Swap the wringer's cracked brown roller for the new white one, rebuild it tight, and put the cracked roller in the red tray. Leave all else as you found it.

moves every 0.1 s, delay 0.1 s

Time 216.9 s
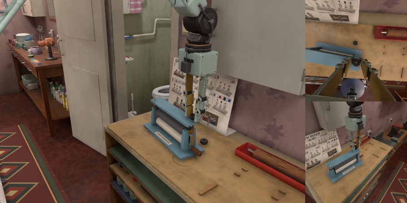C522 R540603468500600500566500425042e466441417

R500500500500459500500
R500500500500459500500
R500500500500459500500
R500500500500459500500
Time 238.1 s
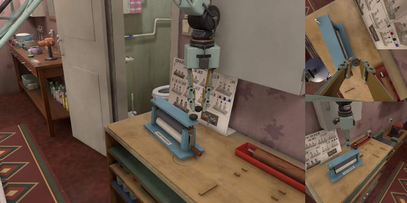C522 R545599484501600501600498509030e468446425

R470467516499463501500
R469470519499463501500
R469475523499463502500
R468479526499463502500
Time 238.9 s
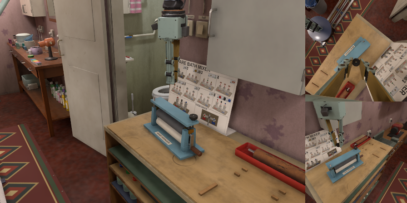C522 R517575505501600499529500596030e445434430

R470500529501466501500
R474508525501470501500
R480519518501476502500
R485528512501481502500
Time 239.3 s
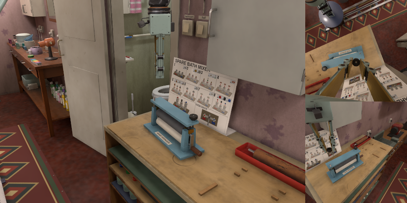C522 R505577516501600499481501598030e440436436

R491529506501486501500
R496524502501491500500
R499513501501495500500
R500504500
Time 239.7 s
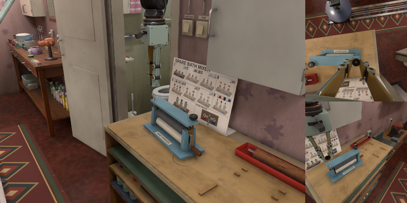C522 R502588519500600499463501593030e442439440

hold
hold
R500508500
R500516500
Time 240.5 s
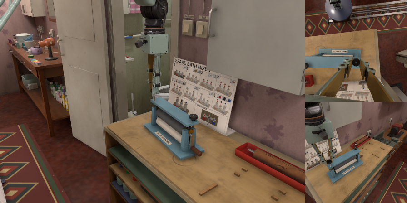C522 R502597518500600500462500593030e445443443

R499511500
R500509500
R500505500
R500502500
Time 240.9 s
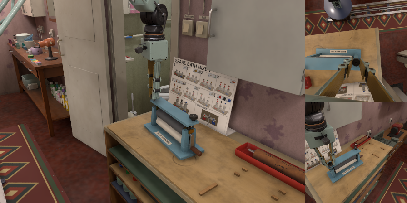C522 R502602519500600500462500593030e446444444

hold
hold
hold
R500500500500517500500
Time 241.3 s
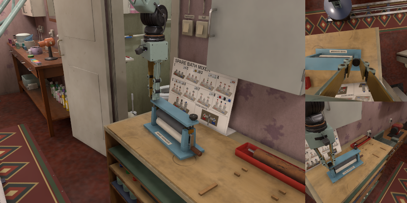C522 R502602519500600500462500593030e446444444

R500500500500534500500
R500500500500541500500
R500500500500541500500
R500500500500541500500
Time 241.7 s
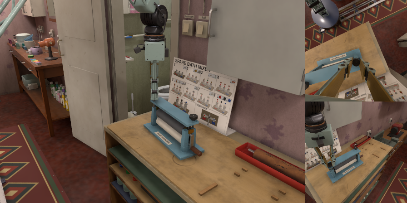C522 R502602519500600500509500600030e446444445

R500500500500541500500
R500500500500540500500
R500500500500540500500
R499500499500541500500
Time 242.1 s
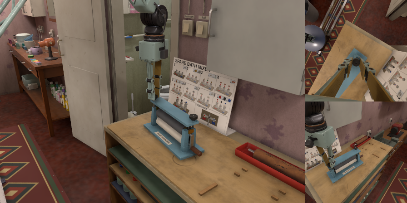C522 R502602519500600500565500576030e446444445

R499500499500541500500
R499500499500541500500
R499500499500541500500
R499500499500541500500
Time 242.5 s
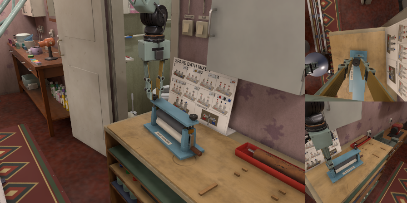C522 R502602519500600500595500532030e445444445

R499500499500541500500
R499500499500541500500
R499500499500541500500
R499500499500541500500
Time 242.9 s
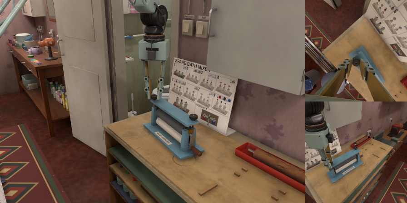C522 R502602519500600500596500472030e446444445

R499500499500541500500
R499500499500541500500
R499500499500541500500
R499500499500541500500
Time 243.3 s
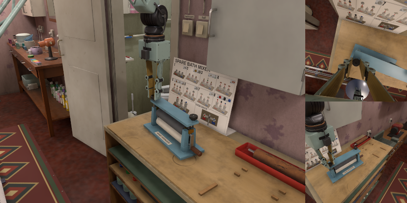C522 R502602519500600500556500417030e446444444

R499500500500541500500
R499500500500541500500
R499500500500541500500
R499500500500541500500
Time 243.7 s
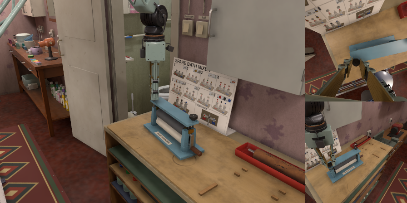C522 R502602519500600500505500400030e445444445

R499500500500541500500
R499500500501541500500
R499500500501541500500
R499500500500541500500
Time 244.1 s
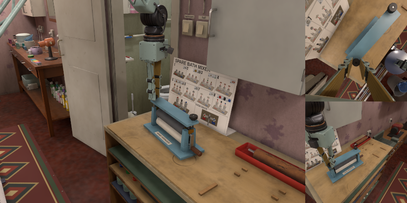C522 R502602519501600500446500416030e445444445

R499500500500541500500
R499500500501541500500
R499500500501541500500
R499500500501541500500
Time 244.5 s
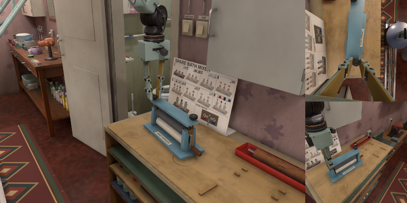C522 R502602519500600500407500462030e445444445

R499500500500536500500
R499500500500521500500
hold
hold
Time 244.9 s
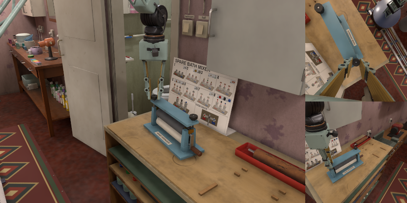C522 R502602519500600500401500511030e446444445

R499500500500500500512
hold
hold
hold
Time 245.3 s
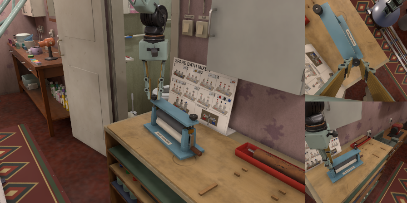C522 R502602519500600500401500511033e445444445

hold
R500500500500488500500
R500500500500471500500
R500500500500461500500
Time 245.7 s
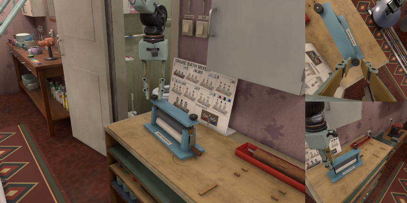C522 R501602519500600500400500499042e445444445

R501500500500459500500
R501500500500459500500
R500500500500459500500
R500500500500459500500
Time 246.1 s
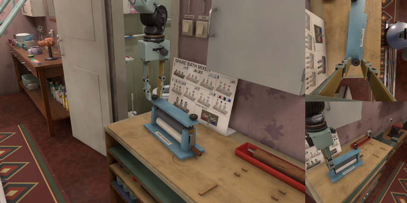C522 R502602519500600500415500448042e445444445

R500500500500459500500
R500500500500459500500
R500500500500459500500
R500500500500459500500
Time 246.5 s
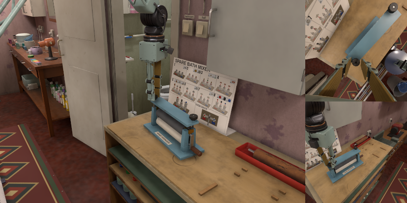C522 R502602518500600500461500408042e445444444

R500500500500459500500
R500500500500459500500
R500500500500459500500
R500500500500459500500
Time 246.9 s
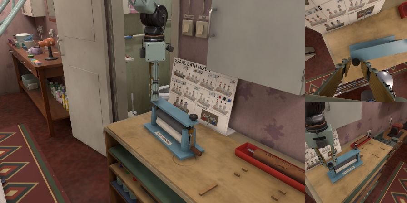C522 R501602518500600500521500402042e446444444

R500500500500459500500
R500500500500459500500
R500500500500459499500
R500500500500459499500
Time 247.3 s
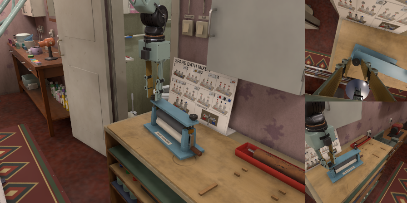C522 R502602519500600501579500438042e446444444

R500500500500459500500
R500500500499459500500
R500500500500459500500
R500500501500459500500
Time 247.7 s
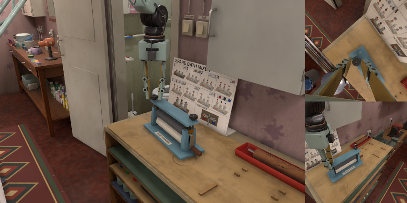C522 R502602518500600500599500488042e446444444

R500500500500459500500
R500500500500459500500
R500499499500459500500
R500500500500459500500
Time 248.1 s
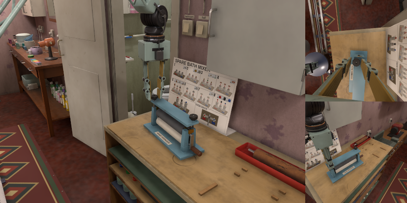C522 R501602519500600500588500548042e446444444

R500501500500459500500
R500500500500459499500
R500500500500459499500
R499500500500459500500
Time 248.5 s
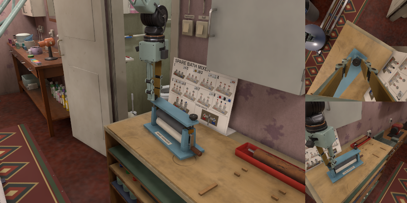C522 R502602518500600500544500590042e446444444

R500500500500459500500
R501500500500459500500
R500499500500461500500
R500500500500475500500
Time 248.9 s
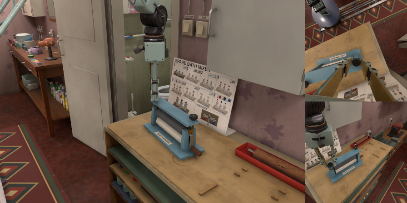C522 R501602518500600500484500599042e445444444

R500501500500490500500
R500500500
hold
hold
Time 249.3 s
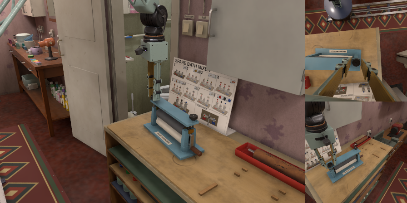C522 R502602518500600500462500592042e445444444

hold
R500500500500501500460
R500500500500500500460
R500500500500500500460
R500500500500500500463
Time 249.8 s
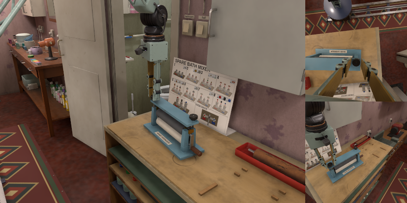C522 R502602518500600500462500593031e445444444

R500500500
hold
R500500500500508500500
R500500500500524500500
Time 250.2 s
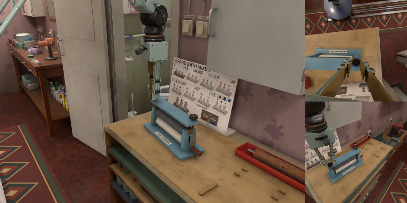C522 R501602519500600500463500593030e445444444

R500500500500536500500
R500500500500541500500
R500500500500541500500
R500500500500541500500
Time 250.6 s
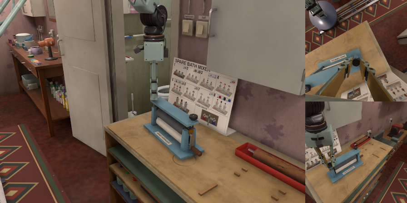C522 R501602519500600500508500600030e445444445

R500500500500541500500
R500500499500541500500
R500500499500541500500
R500500499500541500500
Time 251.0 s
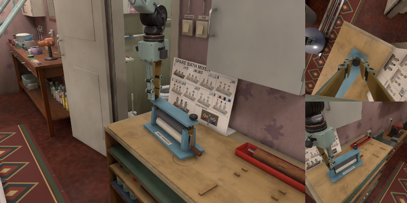C522 R502602519500600500569500572030e445444445

R500500499501541500500
R500500499501541500500
R500500499500542500500
R499500499500541500500
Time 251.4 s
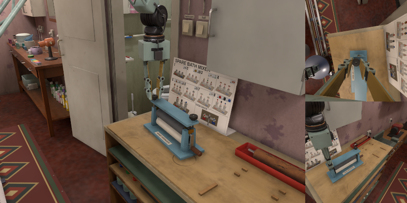C522 R502602519500600500598500518030e446444445

R499500499500541500500
R499501499500541500500
R499501499500541501500
R499501499500541501500
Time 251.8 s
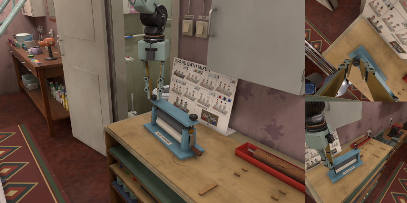C522 R502602519501600500594499465030e445444444

R499501499500541500500
R499501499500541501500
R499501499500541501500
R499501499500541501500
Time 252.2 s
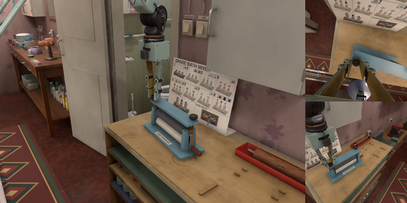C522 R502602519501600500550500413030e445444445

R499501499500542501500
R499501500500542501500
R499501500500541500500
R499501500500541500500
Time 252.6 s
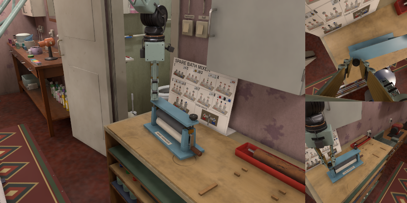C522 R502602519501600500490500400030e445444445

R499501500501541501500
R499501500501541501500
R499501500500541500500
R499501500500541500500
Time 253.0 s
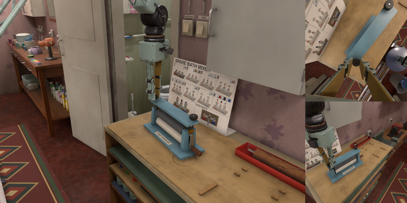C522 R502602518500600500435500424030e446444445

R499501500501541500500
R499501500501541500500
R499501500500541500500
R499501500500541500500
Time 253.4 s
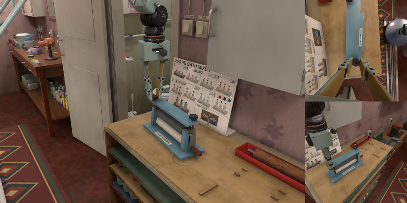C522 R502602518500600500403500476030e446444445

R499501500501531500500
hold
R499500500500503500500
hold
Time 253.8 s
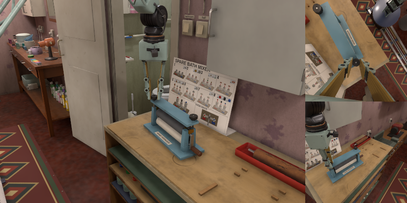C522 R502602518500600500401500511030e445444444

hold
R499500500500499500512
hold
hold
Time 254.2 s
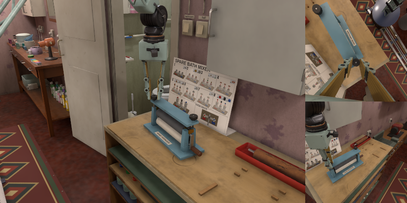C522 R501602518500600500401500511036e445444444

hold
hold
R501500501500489500500
R501501501500473500500
